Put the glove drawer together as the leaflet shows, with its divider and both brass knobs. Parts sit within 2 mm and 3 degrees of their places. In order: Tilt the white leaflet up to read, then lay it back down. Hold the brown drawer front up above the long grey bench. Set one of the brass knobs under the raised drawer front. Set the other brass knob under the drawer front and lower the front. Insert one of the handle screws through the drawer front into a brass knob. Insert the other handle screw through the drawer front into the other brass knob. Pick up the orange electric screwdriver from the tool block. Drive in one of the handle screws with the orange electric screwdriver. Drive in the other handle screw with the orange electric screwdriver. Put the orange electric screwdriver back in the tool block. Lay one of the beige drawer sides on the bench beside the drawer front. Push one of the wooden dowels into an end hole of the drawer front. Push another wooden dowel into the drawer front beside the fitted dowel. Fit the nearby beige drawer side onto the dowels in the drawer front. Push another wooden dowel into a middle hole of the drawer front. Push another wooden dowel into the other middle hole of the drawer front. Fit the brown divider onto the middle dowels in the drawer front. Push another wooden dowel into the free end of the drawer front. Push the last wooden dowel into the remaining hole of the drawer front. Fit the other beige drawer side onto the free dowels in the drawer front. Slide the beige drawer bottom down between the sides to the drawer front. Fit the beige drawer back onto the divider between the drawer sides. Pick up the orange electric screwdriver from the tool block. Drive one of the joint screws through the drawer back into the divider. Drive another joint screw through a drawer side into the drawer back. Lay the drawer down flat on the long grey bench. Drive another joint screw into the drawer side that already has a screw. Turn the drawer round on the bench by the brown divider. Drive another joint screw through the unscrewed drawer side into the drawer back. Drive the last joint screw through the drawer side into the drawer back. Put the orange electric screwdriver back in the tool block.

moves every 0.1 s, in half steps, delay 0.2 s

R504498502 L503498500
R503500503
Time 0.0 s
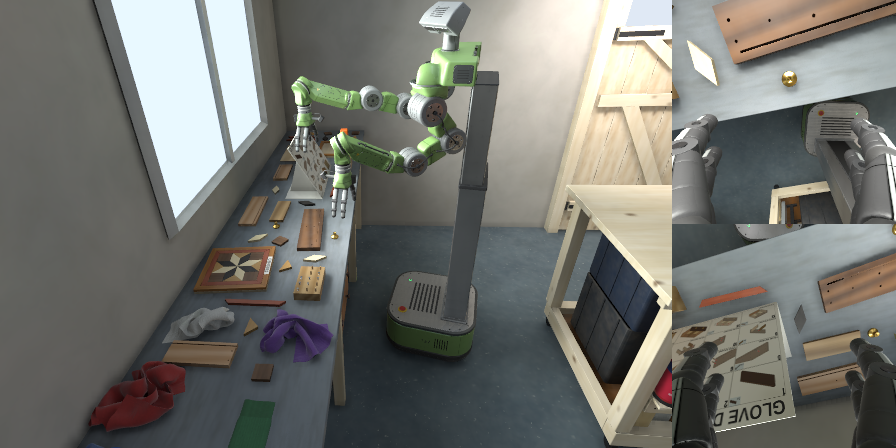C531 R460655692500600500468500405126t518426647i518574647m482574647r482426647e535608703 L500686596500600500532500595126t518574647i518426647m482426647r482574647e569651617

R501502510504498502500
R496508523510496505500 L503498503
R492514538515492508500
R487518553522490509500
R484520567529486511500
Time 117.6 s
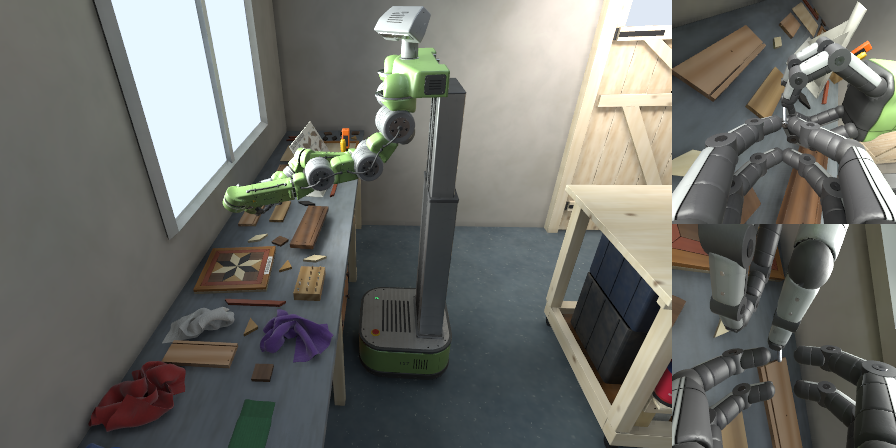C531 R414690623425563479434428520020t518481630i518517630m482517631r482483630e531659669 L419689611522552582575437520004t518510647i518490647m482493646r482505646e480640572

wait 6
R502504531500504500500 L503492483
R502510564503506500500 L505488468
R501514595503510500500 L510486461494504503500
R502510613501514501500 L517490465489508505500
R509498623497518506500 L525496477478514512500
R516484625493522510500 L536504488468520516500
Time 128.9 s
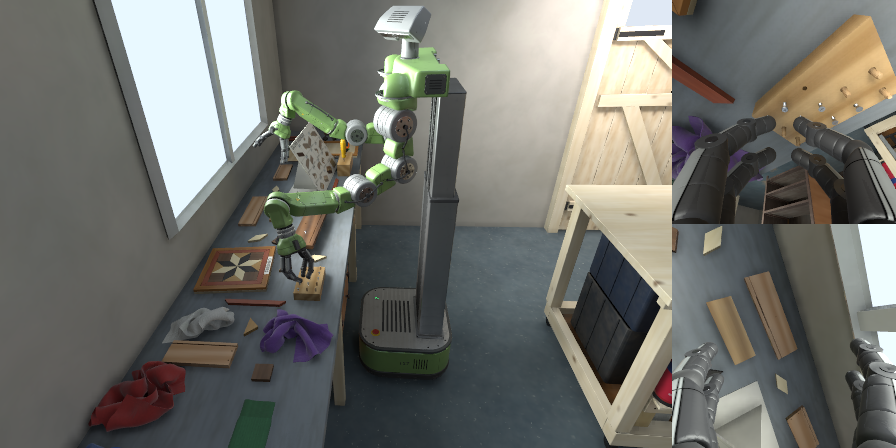C531 R420656672452588497418457538126t518426647i518574647m482574647r482426647e516639679 L461709514523593472577500563016t518516647i518484646m482484646r482516646e515656567

hold
hold
L500498503
hold
hold
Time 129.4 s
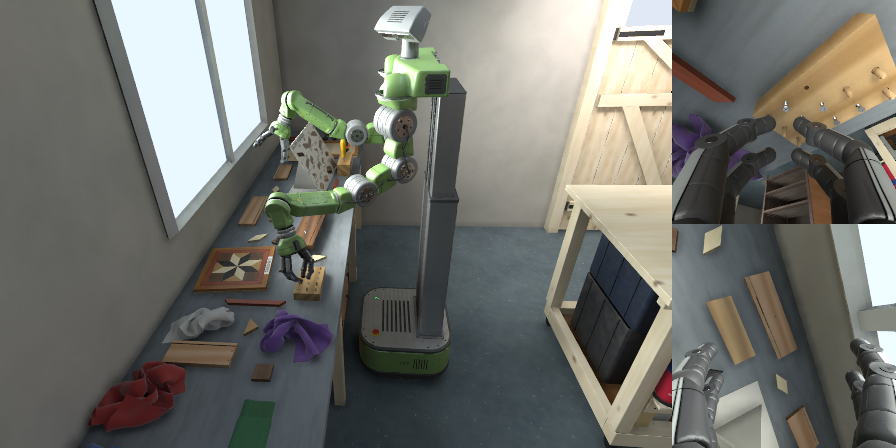C531 R420656672452588497418457538126t518426647i518574647m482574647r482426647e516639679 L461709514523593471577501564016t518516647i518484646m482484646r482516646e515656567

hold
L503510503500502500500
L504524504501502499500
L504528504
L501522501
L501512501
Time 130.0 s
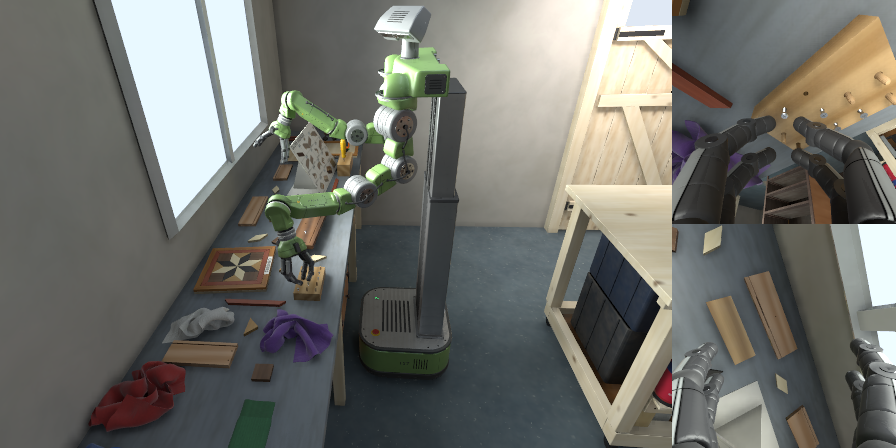C531 R420656672452588497418457538126t518426647i518574647m482574647r482426647e516639679 L461712515524593471578500563016t518516647i518484646m482484646r482516646e515657568

hold
hold
Lt501500499
hold
hold
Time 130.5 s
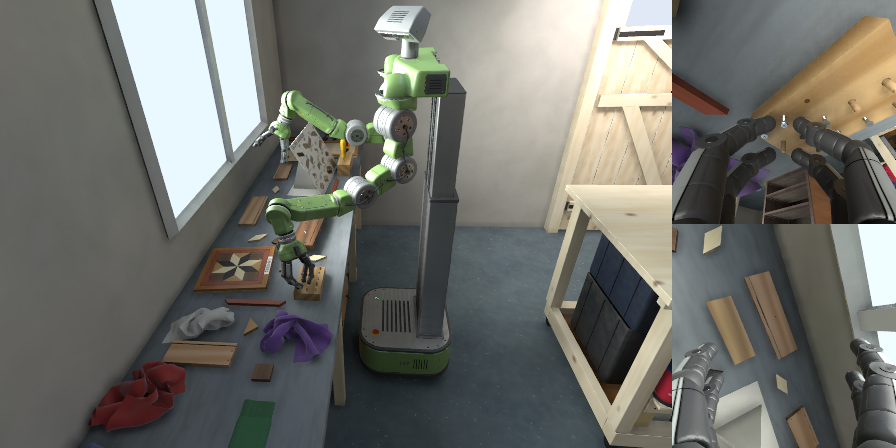C531 R420656672452588497418457538126t518426647i518574647m482574647r482426647e516639679 L461714515524593471578500563016t518516647i518484646m482484646r482516646e515658568

Lt500496500i500503500m500504500r500496500
Li500504500m500505500r500495500
Lt500496500
Lt500496500i500504500m500505500r500495500
Lt500496500i500504500m500505500r500495500
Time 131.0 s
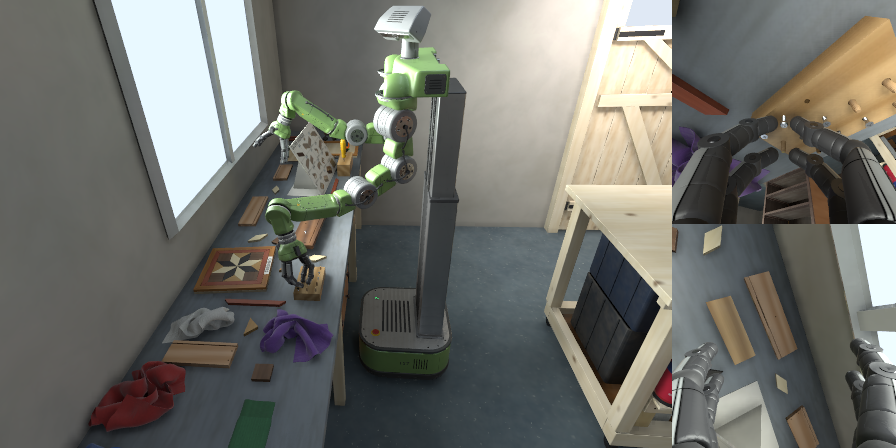C531 R420656672452588497418457538126t518426647i518574647m482574647r482426647e516639679 L461714515524593471578500563010t519513646i518487646m482488647r482512647e515658568

Lt500496500i500504500m500505500r500495500
Lt500501500i500499500m500505500r500495500
Lt500497499i500505498m500503498r500496498
Lt500495498i500508497m500506497r500494497
hold
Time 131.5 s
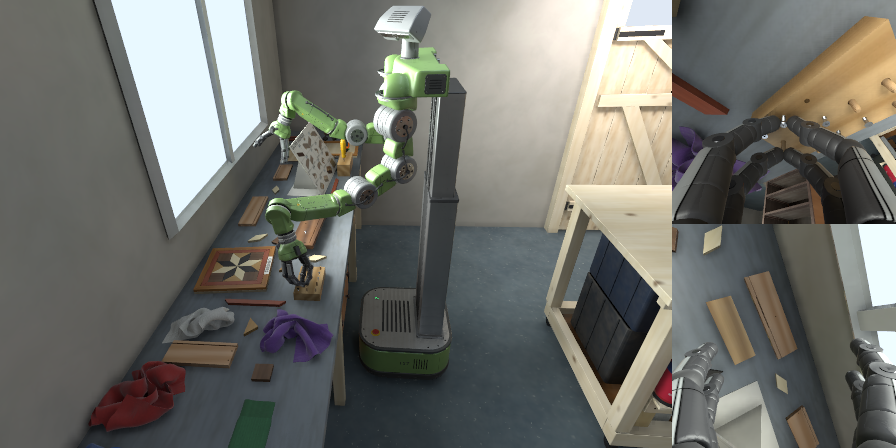C531 R420656672452588497418457538126t518426647i518574647m482574647r482426647e516639679 L461714515523593471578500563006t519510647i518488647m482493647r482507647e515658568

L503496500t500494498m500506497r500494497
L503490500
L501480501t500496498i500505498m500504498r500496498
L501470501
L501464501
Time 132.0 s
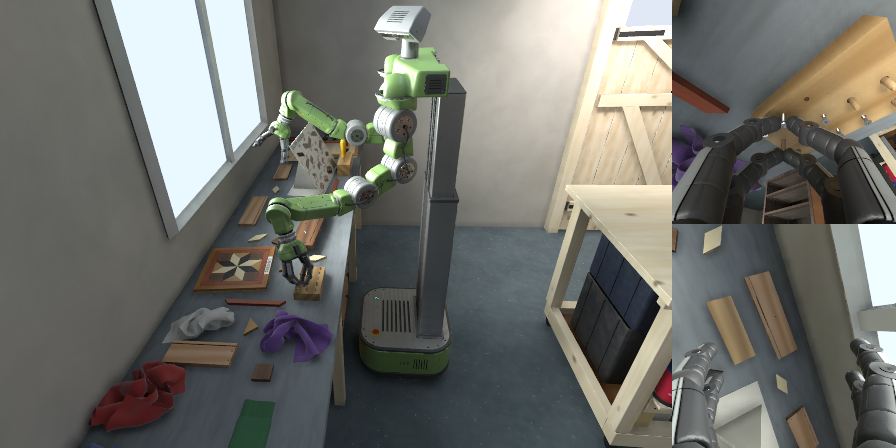C531 R420656672452588497418457538126t518426647i518574647m482574647r482426647e516639679 L461713515523593471578500563004t519509647i518489647m482494646r482506646e516658567

L503462503
L503462503
L501464507
L498468518500504497500
L492470544500508494500
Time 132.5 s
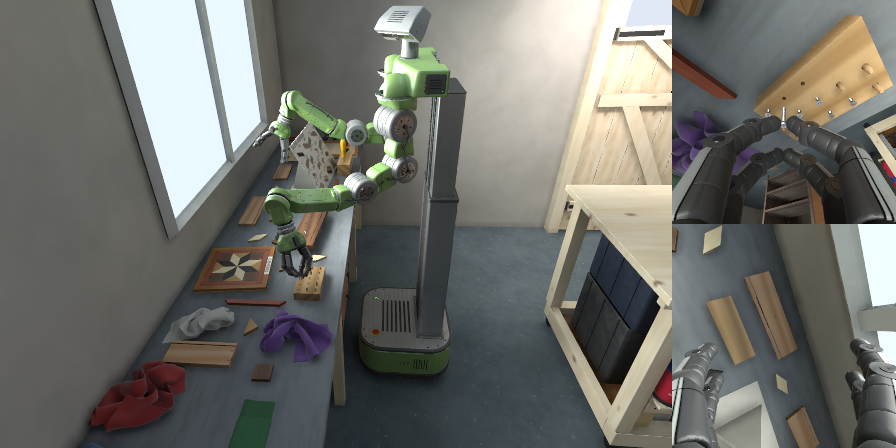C531 R420656672452588497418457538126t518426647i518574647m482574647r482426647e516639679 L461704515523593471578500563004t519509646i518489647m482494646r482506646e515654567

L486472570500512492500
L483472599502518490500
L484474620500522489500
L486480631500526492500
L492488634500528494500i500507497m500505498
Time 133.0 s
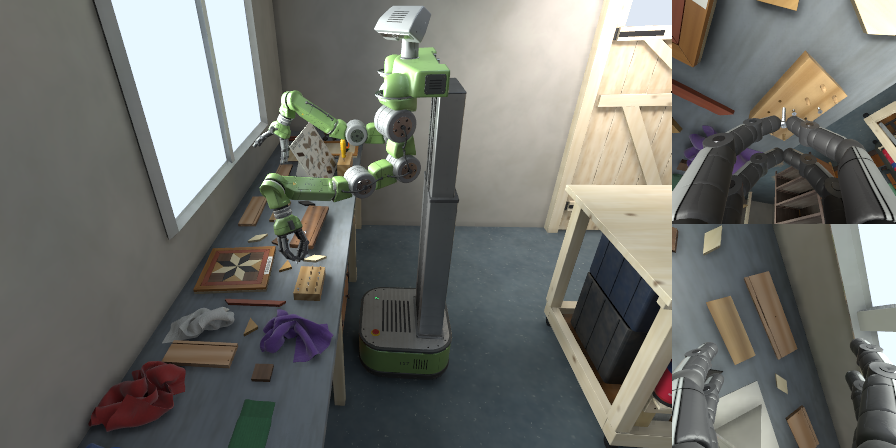C531 R420656672452588497418457538126t518426647i518574647m482574647r482426647e516639679 L458697531526592469584495554004t519509646i518489647m482494646r482506646e515650572

L496494636500528497500r500495498e517494542
Re497498500 L501498636501528501500t500495498i500508497m500506497r500494497e520508539
L507500636503528503500e526508536
L513500636505530506500
L516498636505530506500m500506498
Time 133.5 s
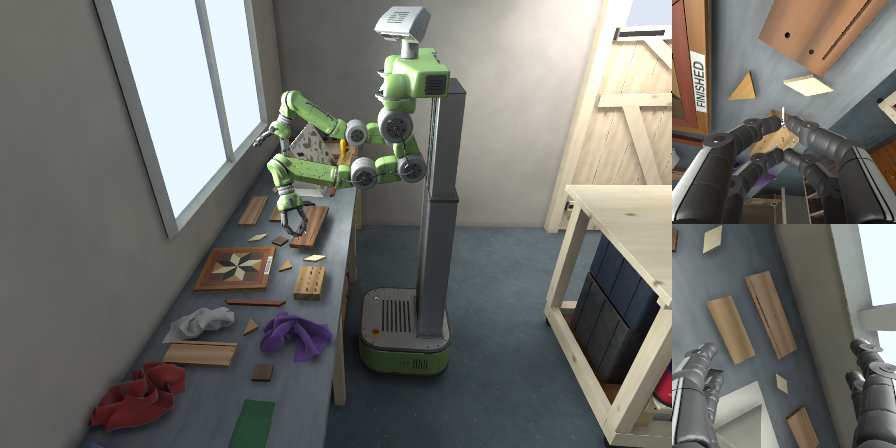C531 R420656672452588497418457538126t518426647i518574647m482574647r482426647e516639679 L456695566519591462595493531004t519509646i518490646m482494646r482506646e520647584

L518496634505530509500
L521498634505530509500
L523504635505530506500
L523512632504528504500
L524518625504526502500
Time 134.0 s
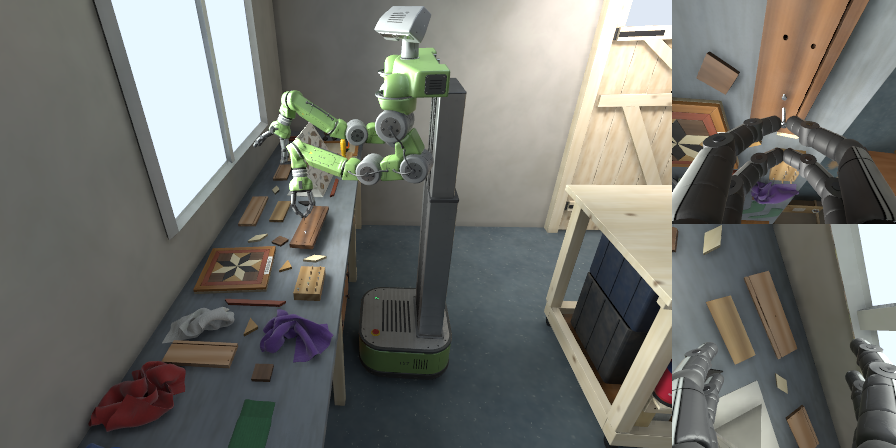C531 R420656672452588497418457538126t518426647i518574647m482574647r482426647e517639679 L459695601502592461600499504003t519509646i518490646m482494646r482506646e527647591

L525522608503524500500
L523526586503518500500
L514534553501510501500
L508534526503504500500i500506498m500505498r500495498
L504520507501502499500t500496498i500505498m500504498r500496498
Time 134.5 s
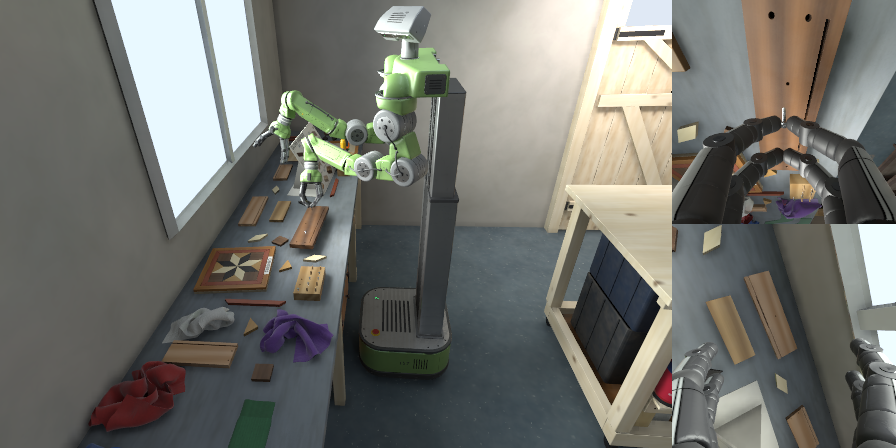C531 R420656672452588497418457538126t518426647i518574647m482574647r482426647e517639679 L464700628493593463599501484003t519509646i518490646m482494646r482506646e527647600

Lt500496499r500497499
hold
Lm500504499r500496499
hold
hold
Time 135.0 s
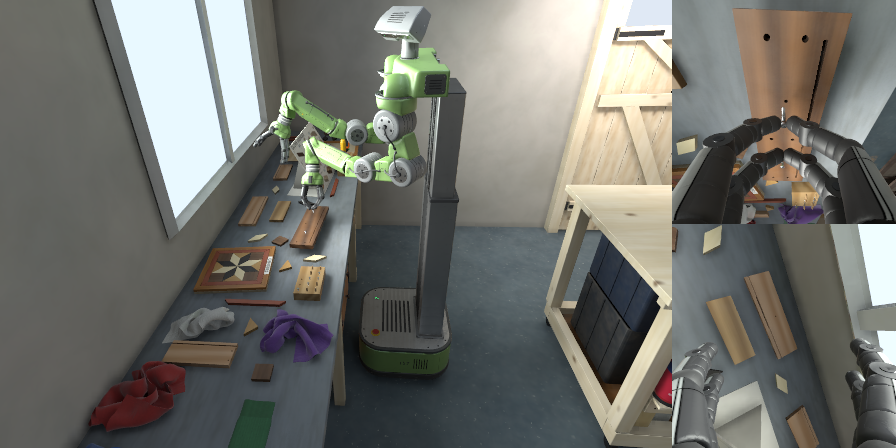C531 R420656672452588497418457538126t518426647i518574647m482574647r482426647e517639679 L465704630493593463598500483004t519509647i518489646m482494646r482507646e526649601

L501500499
hold
Le499528499
Le499528499
hold
L501498499
L503502497
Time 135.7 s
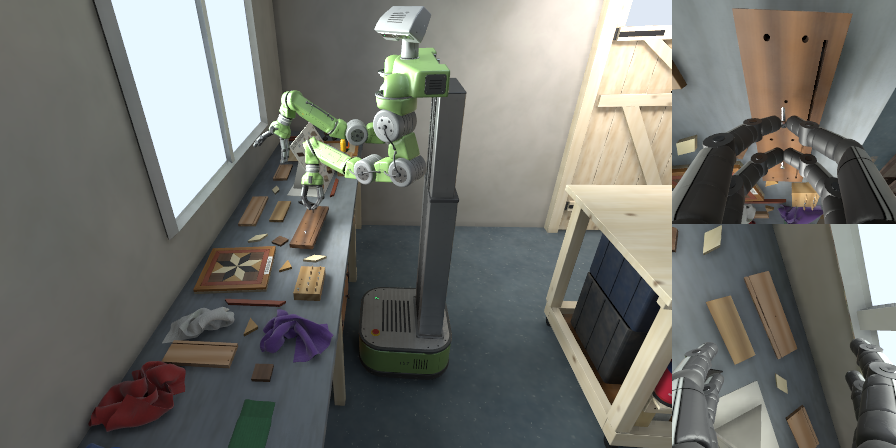C531 R420656672452588497418457538126t518426647i518574647m482574647r482426647e517639679 L465704630493593463598500483004t519509647i518489646m482494646r482507646e526651601

L504508496
L506512497501500499500
L504512499500500497500
L503508497
L501504499
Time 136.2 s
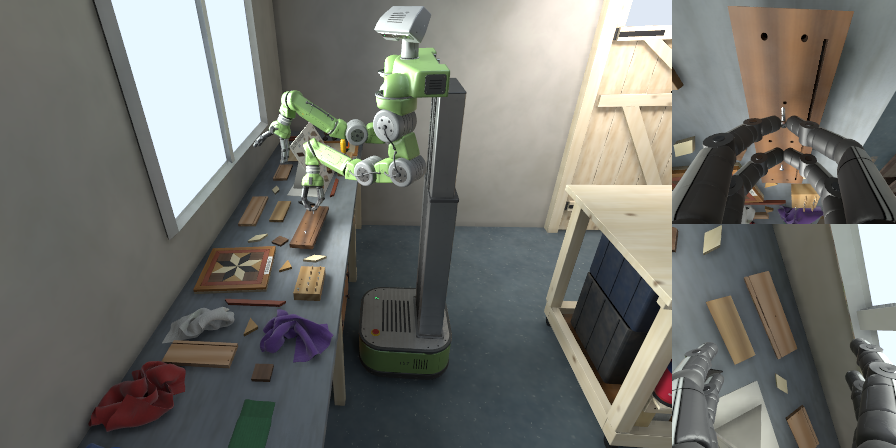C531 R420656672452588497418457538126t518426647i518574647m482574647r482426647e517639679 L465705630494593464598500483004t519509647i518489646m482494646r482507646e527652601

hold
hold
L503498500
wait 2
L503504500
L503508500
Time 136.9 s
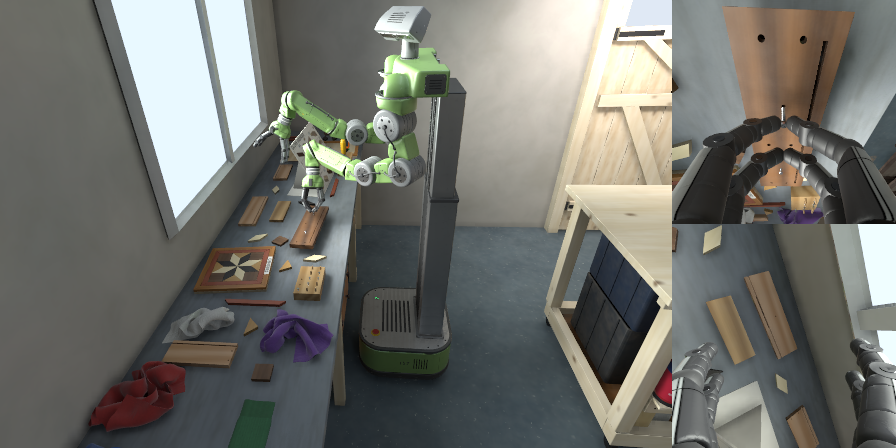C531 R420656672452588497418457538126t518426647i518574647m482574647r482426647e517639679 L465707630495593463598499483004t519509647i518489646m482494646r482507646e526653601

L503506500
L503504500
hold
hold
Li500503499r500495498
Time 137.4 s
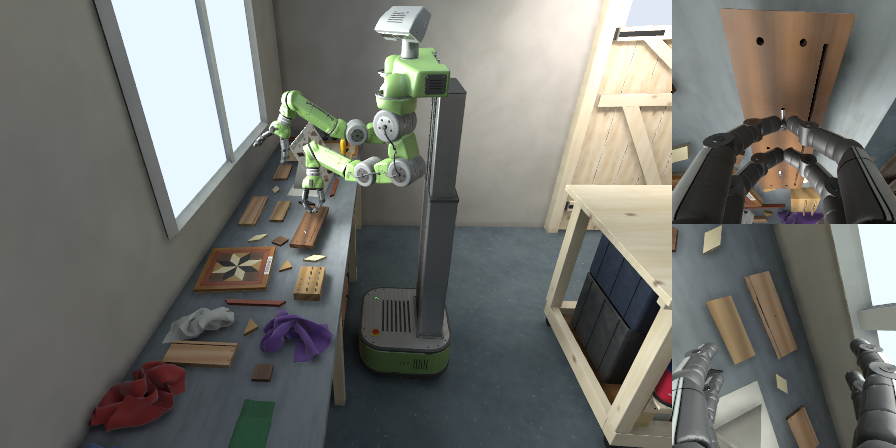C531 R420656672452588497418457538126t518426647i518574647m482574647r482426647e517639679 L466708630495593463598499483003t519509647i518490646m482494646r482507646e526653601

hold
Lt500498499i500503499m500505498
Li500504499m500506498r500494498
Lt500497499m500507497r500493497
L501492499m500506497r500494497
L501468499t500501500i500499500m500501499r500499499
L497446494503498500500t500507501i500494501m500494500r500506500
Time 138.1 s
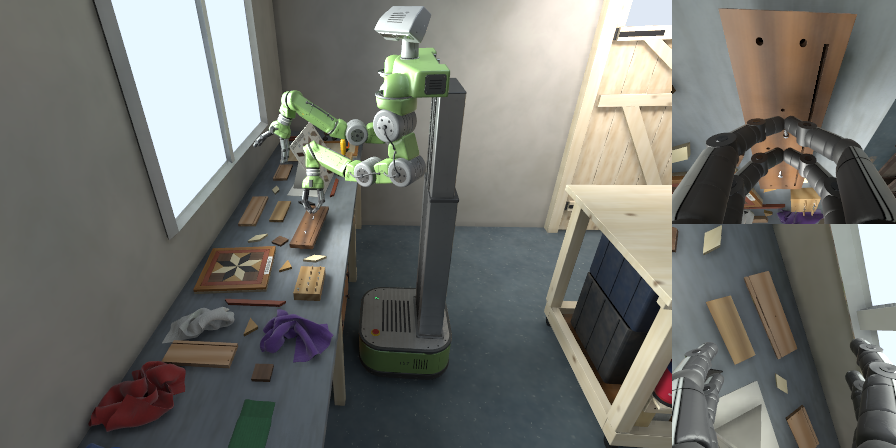C531 R420656672452588497418457538126t518426647i518574647m482574647r482426647e517639679 L466708630495593463598499483000t519506646i518493645m482494646r482506646e526653601

L482442481506494500500t500509500i500491501m500491500r500509500
R509502495501500499500 L464452462511486500500t500507500m500491500
R522516479502496493500e503514494 L440462436518478499500e486486491
R538534464502492487500 L422468417524472499500
R554550449503488483500 L412468407527470502500
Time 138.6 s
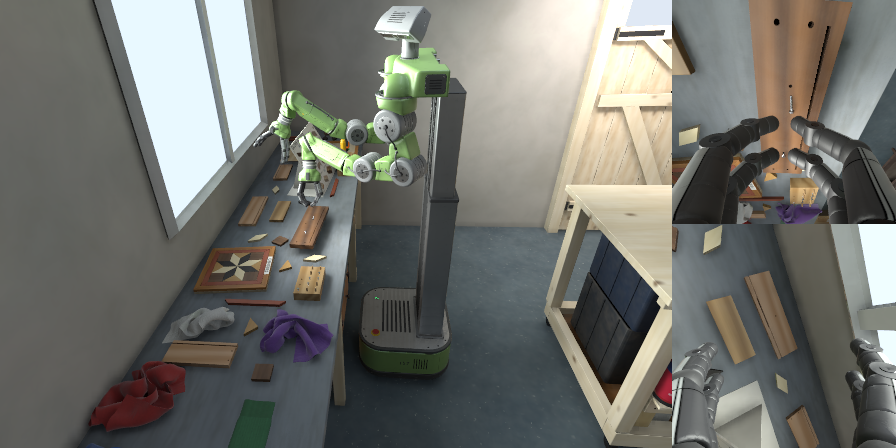C531 R420656672453588497418457538126t518426647i518574647m482574647r482426647e517639678 L462697626496594467599500487012t519515646i518486646m482487646r482513646e525648600

R566558438505488479500 L411466408528470504500
R574564433505486476500 L419470411525472504500
R579566432505486476500 L430472423523474504500
R579568432506484475500 L447478440517480503500
R577568433505484473500 L464484459513486505500
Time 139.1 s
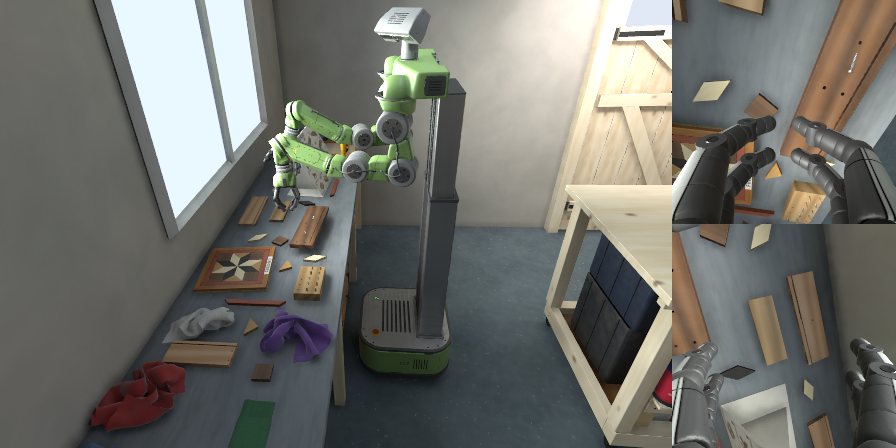C531 R434669659467594496409469529126t518426647i518574647m482574647r482426647e524643675 L440690604501599490599500513015t519515646i518484646m482484646r482515646e513643592

R577568433504486475500 L482492481
R576566434505486476500 L496498496501498501500
R571560441504486477500
R562554450503488480500
R548540460502492484500
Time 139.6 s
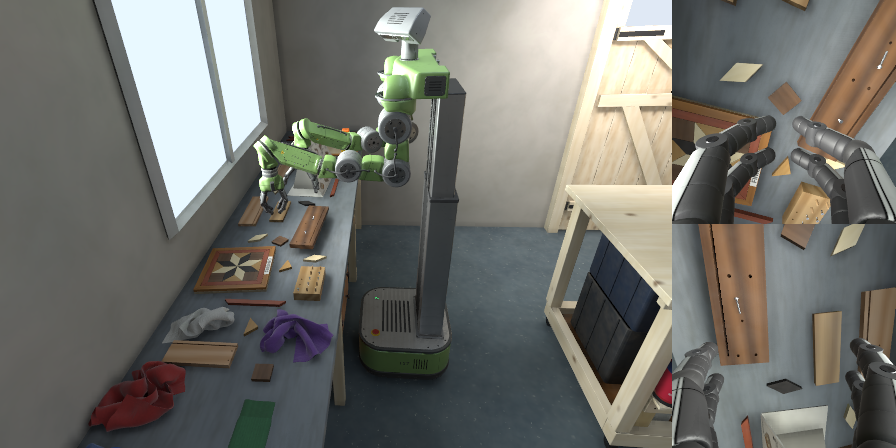C531 R454687641488599498402488515126t518426647i518574647m482574647r482426647e531645670 L431686595500600500597500524015t519515646i518484646m482484646r482515646e506640587

R533528471502494490500
R517512486
R507504496
hold
hold
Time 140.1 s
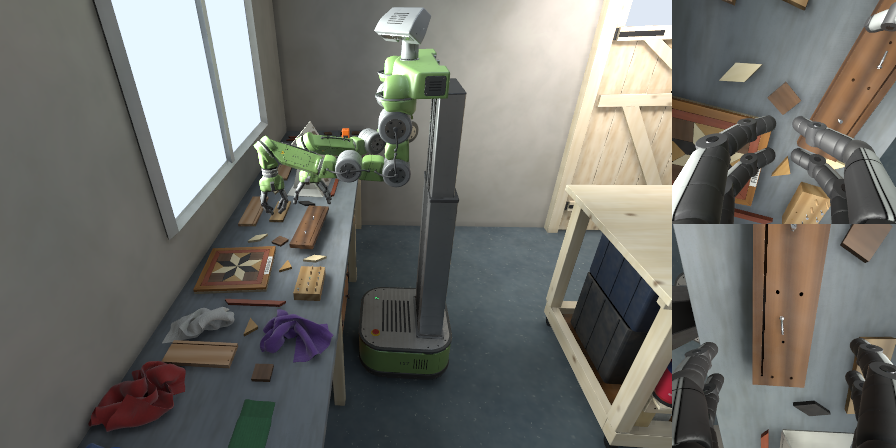C531 R466697632500600501400500508126t518426647i518574647m482574647r482426647e533646668 L431687595500600500597500524015t519515646i518484646m482484646r482515646e506641587

hold
hold
L503498500
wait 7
Rt501501500i500499500m500499500r500501500
Rt501506500i500493500m500493500r500507500
Rt500511500i500489500m500488500r500512500
Rt500511500i500489500m500489500r500511500
Rt500509499i500490499m500489499r500510499
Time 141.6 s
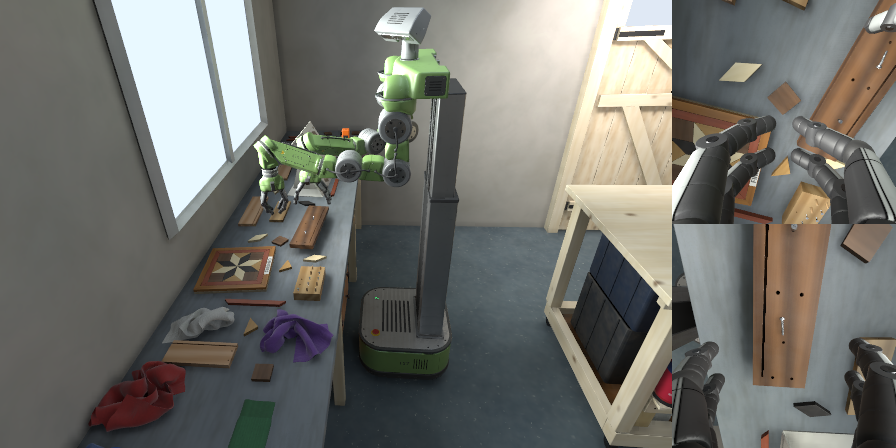C531 R466696632500600500400500508126t519429647i518571647m482571647r482429647e533646668 L431687595500600500597500524015t519515646i518484646m482484646r482515646e506641587

Rt500506500i500490500m500489500r500511500
Rt500505500i500489500m500489500r500511500
Rt500506500i500488500m500488500r500512500
Rt500507500i500489498m500488496r500511497
Rt500508500i500489493m500488491r500511492
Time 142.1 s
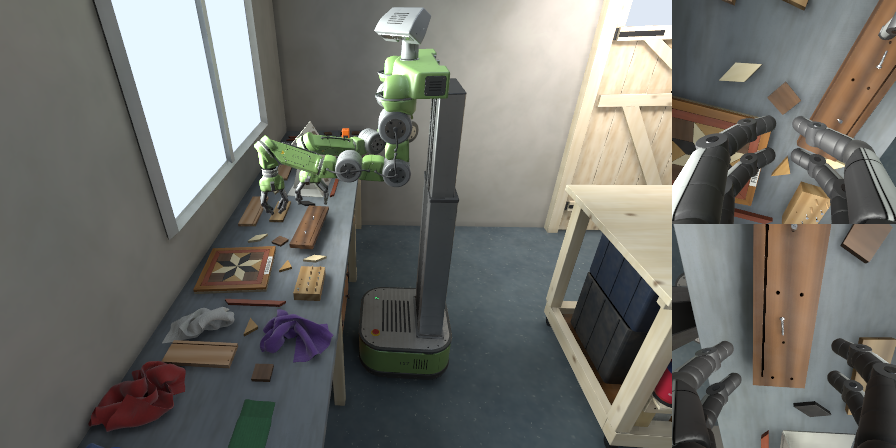C531 R466696632500600500400500508095t519443647i518554647m482552647r482447647e533646668 L431687595500600500597500524015t519515646i518484646m482484646r482515646e506641587

Rt500508500i500488487m500487485r500513486
Rt500509496i500488486m500489488r500511487
Rt500509493i500489491m500490493r500510492
Rt500509490i500490496m500490498r500510497
Rt500511487i500491499m500489499r500510499
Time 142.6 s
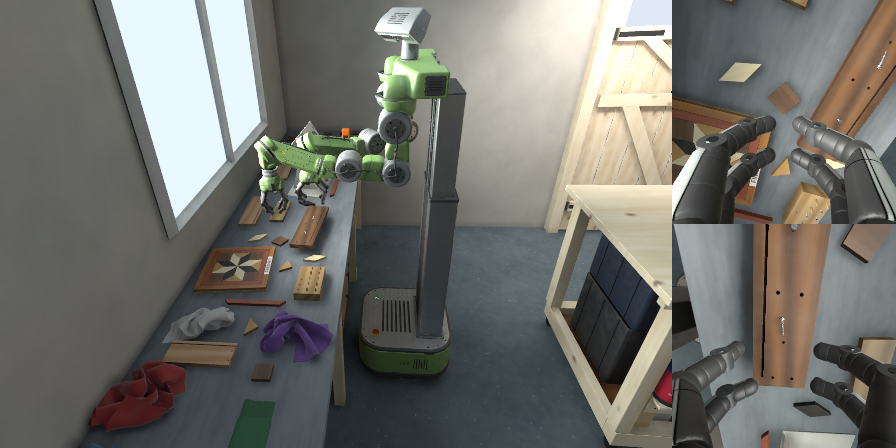C531 R466696632500600500400500508062t519456646i518533635m482532633r482468634e533646668 L431687595500600500597500524015t519515646i518484646m482484646r482515646e506641587

Rt500511490i500489499r500511499
Rt500508495i500495500m500495500r500506500
Rt500506499i500495500m500496500r500505500
Rt500505500i500497500
Rt500507500
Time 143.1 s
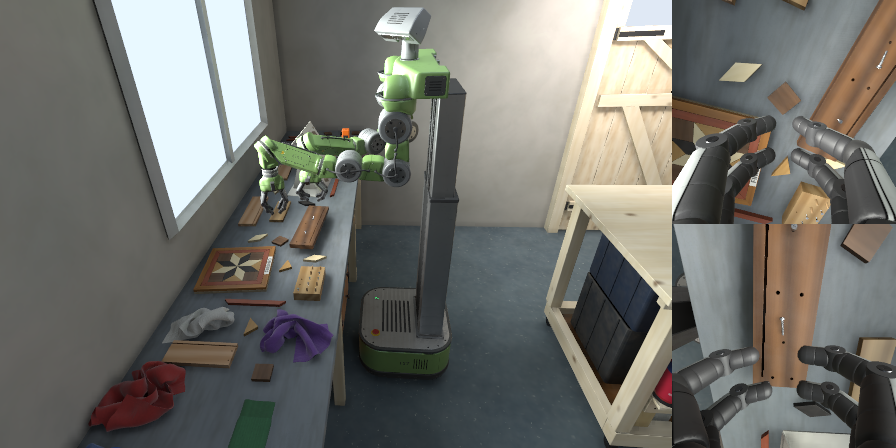C531 R466696632500600500400500508031t518472631i518519631m482519630r482481631e533646668 L431687595500600500597500524015t519515646i518484646m482484646r482515646e506641587

Rt500507500
Rt500506500
Rt500501499i500498499m500498499r500502499
Rt500502498i500495498m500495498r500505498
Rt500499500i500499500m500500501r500501500
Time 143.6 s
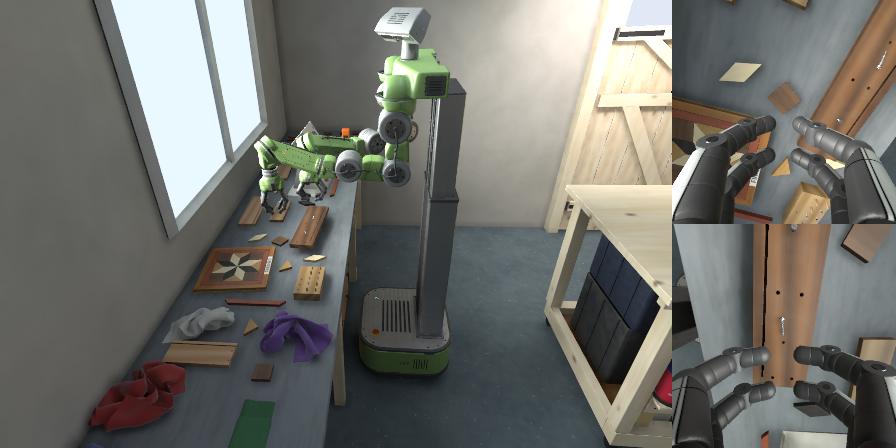C531 R466696632500600500400500508019t518482631i518516631m482516630r482484631e533646668 L431687595500600500597500524015t519515646i518484646m482484646r482515646e506641587

Rt500502501i500502501m500502501r500498501
hold
Rm500501500
hold
hold
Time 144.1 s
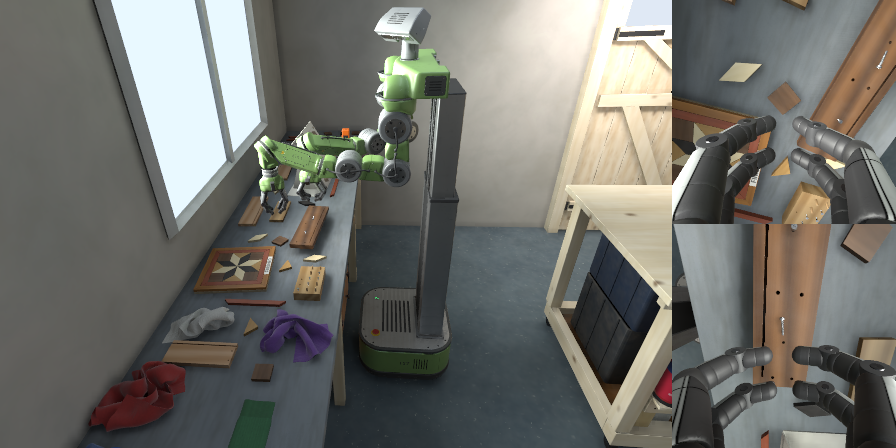C531 R466696632500600500400500508016t518484631i518516631m482516631r482484631e533646668 L431687595500600500597500524015t519515646i518484646m482484646r482515646e506641587

R503522503499496499500
R503546503499494499500
R504560504500494500500
R503558503500494500500
R506554503500494500500
R503548503499494501500
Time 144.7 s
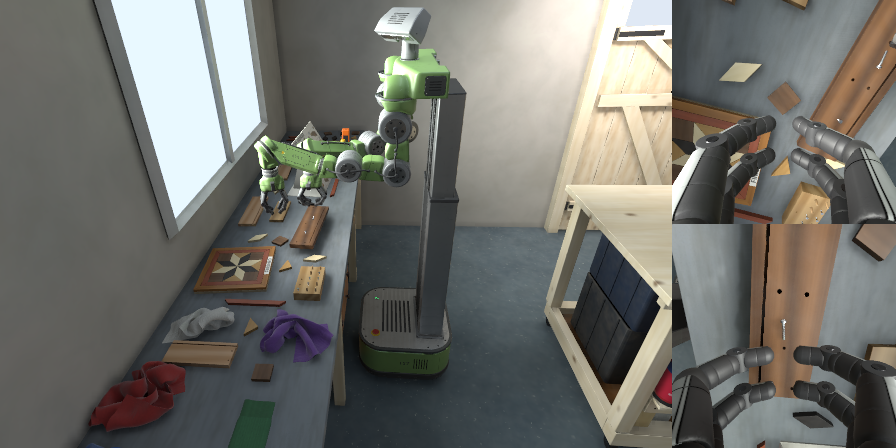C531 R466704632500600500400500504016t518484631i518516631m482516631r482484631e533650668 L431687595500600500597500524015t519515646i518484646m482484646r482515646e506641587

R504538502
R501526501
R503514500500500500500
hold
hold
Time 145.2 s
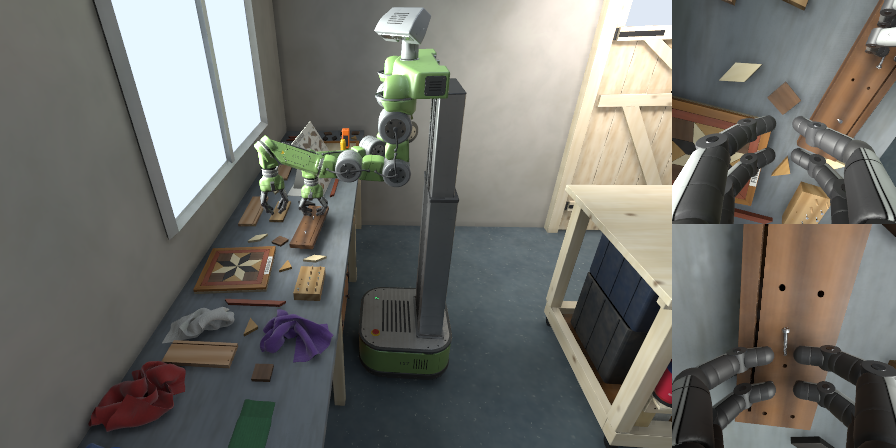C531 R466716633500600500400500501016t518484631i518516631m482516631r482484631e534655669 L431686595500600500597500524015t519515646i518484646m482484646r482515646e506641587

hold
R504500502500510500500
R507504502501518501500
R506504500500514503500
R504502499499506501500
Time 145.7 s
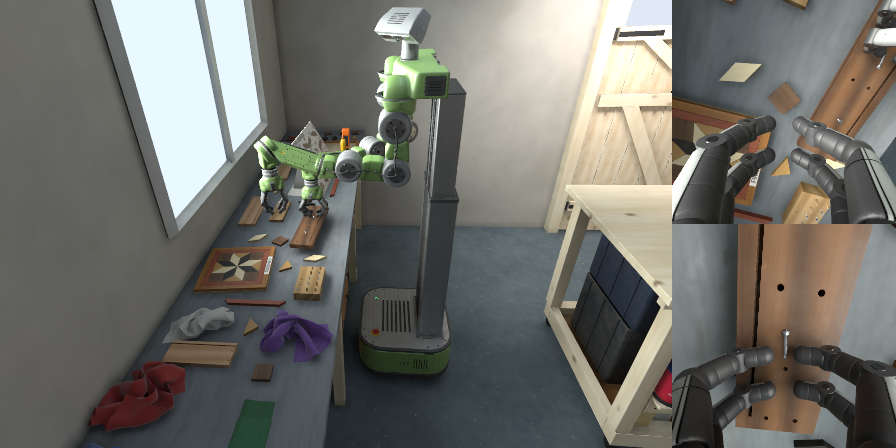C531 R466717633501600500400501505016t518484631i518516631m482516631r482484631e534655669 L431687595500600500597500524015t519515646i518484646m482484646r482515646e506641587

hold
hold
R501500501
hold
hold
hold
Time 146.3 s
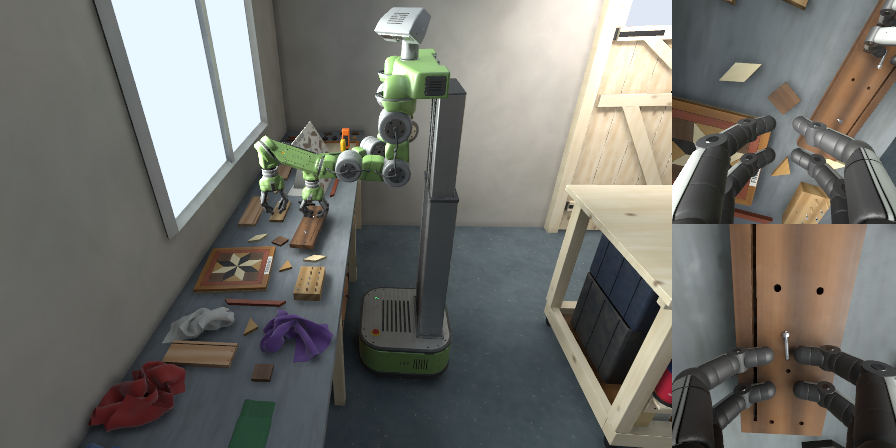C531 R467717633500600500400500510016t518484631i518516631m482516630r482484631e535655669 L431687595500600500597500524015t519515646i518484646m482484646r482515646e506641587

hold
R501502501i500499500
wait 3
R503500503m500501501
hold
hold
R503498500
